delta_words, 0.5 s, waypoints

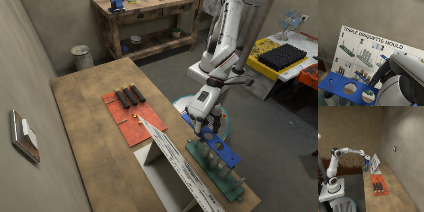R 214 581 381, 26 92 -29, -82 6 -56, 32, tips 22 29 177, 21 99 178, 9 64 89, -14 61 80, -31 59 72. Base. Camera 782, 2 74 67, 100 -3 0

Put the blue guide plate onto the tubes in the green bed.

R right 54 down 30 near 47 tipnear 4 cw 2 tipleft 2 close 15t503530493i503474493m500500500r500500500l501500500 B500500500
